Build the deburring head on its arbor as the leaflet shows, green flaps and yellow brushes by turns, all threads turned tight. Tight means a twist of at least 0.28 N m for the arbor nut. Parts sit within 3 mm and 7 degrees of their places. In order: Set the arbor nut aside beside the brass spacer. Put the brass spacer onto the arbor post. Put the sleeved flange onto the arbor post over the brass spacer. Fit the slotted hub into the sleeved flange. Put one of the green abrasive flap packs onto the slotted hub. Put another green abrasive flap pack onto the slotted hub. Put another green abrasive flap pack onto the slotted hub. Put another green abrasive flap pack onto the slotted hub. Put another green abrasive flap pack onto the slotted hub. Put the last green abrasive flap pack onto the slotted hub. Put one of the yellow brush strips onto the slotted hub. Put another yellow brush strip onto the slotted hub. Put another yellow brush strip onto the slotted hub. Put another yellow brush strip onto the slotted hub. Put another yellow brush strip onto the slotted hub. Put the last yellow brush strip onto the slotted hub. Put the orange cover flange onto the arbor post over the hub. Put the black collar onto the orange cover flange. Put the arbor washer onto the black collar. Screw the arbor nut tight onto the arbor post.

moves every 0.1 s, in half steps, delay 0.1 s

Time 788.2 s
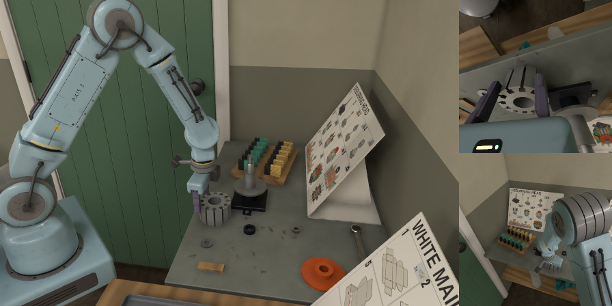C529 R484647451500600501526499597059e445525433

R502500501500500500490
R500500500500500500490
hold
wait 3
R500492500
R500480500498500499500
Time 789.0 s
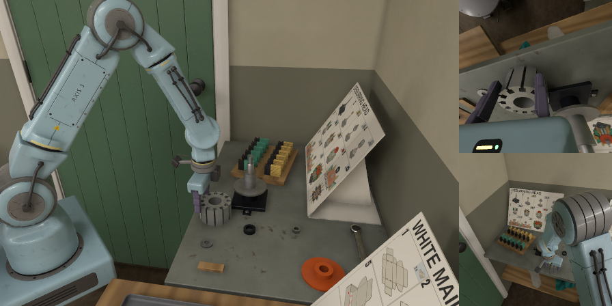C529 R484647451500600501526499596058e445525433

R500454500e471476482
R502430501e457464474
R501410498
R502404501
R508408506500502497500
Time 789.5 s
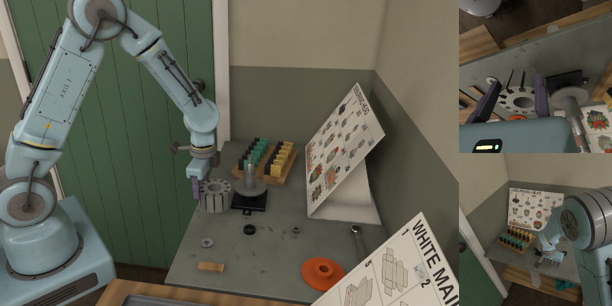C529 R484633451500600501526499596058e437519428

R519416512
R536428525500506500500
R550438536500508500500
R562446545498510499500
R566448546498512499500
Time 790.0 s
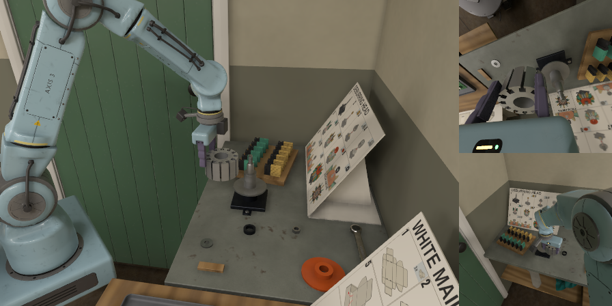C529 R491612456500600501530499595058e430515425

R566452546500512500500
R563460543501510498500
R552484535500508497500
R536512525498506499500
R521546516
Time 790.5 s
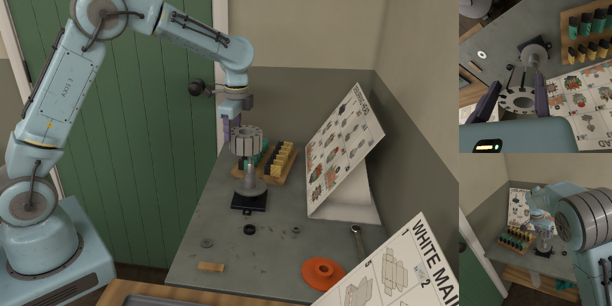C529 R508602467500600501540499592058e439521432

R508570506
R501572498
R500560497498502499500
R498536499
R498516499
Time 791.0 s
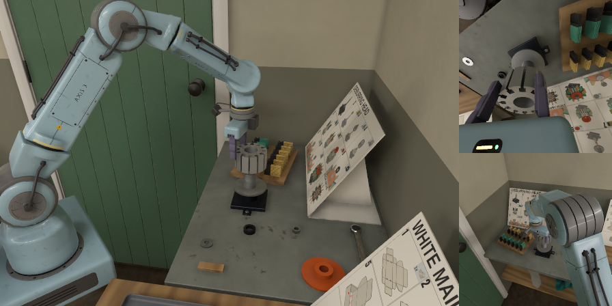C529 R511619469500600501541499591058e446527437

R498502499
hold
hold
hold
hold
R504496498502500504500
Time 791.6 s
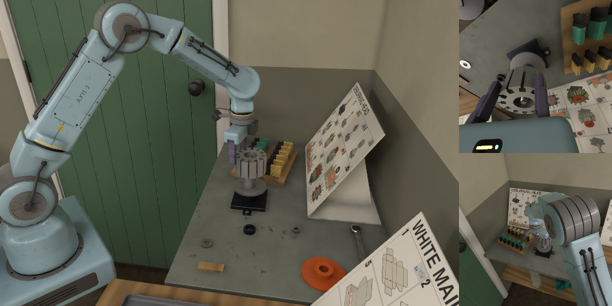C529 R511621469500600501541499591058e447528437

R505496496504500511500
R506498495504500511500
R504500498502500507500
R501500498
R500500500
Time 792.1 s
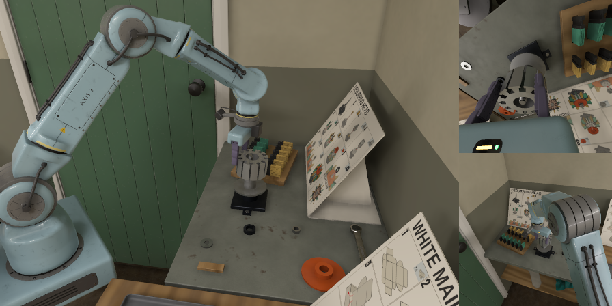C529 R512621468493600505542499591058e450530435

R497500500
R496498502
R493498502
R493498502
R496500502497500498500
